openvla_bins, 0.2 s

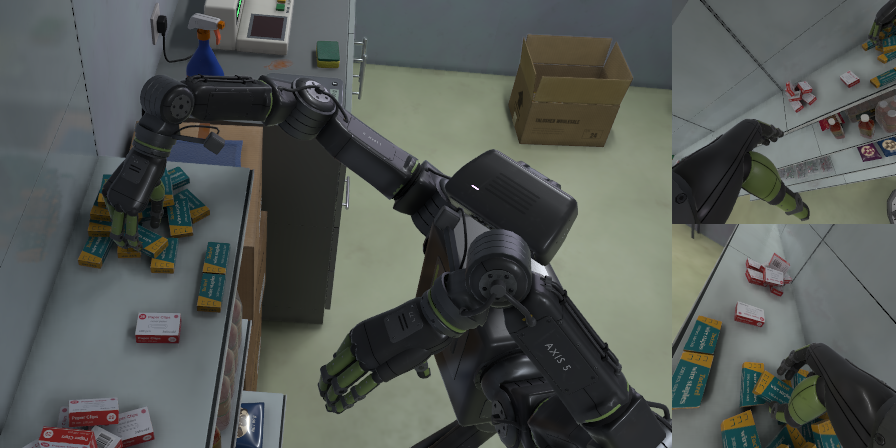R -312 13 1362, -7 70 71, -49 60 -64, 39, tips 15 19 125, 24 73 126, 6 74 125, -10 40 66, -22 39 60. L 48 181 992, -8 69 72, 97 -11 21, 96, tips 15 12 123, 21 -106 124, 4 -106 125, -13 -107 122, -28 -104 102. Base. Camera 2302, 8 -69 -72

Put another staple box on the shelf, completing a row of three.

127 133 133 128 128 128 54 128 131 128 128 125 128 128 125 128 128 128 128 128 128 128 128 128 128 128 128 128 255 128 128 128 128 128 128 128 128 128 128 128 128 128 128 128 128 128 128
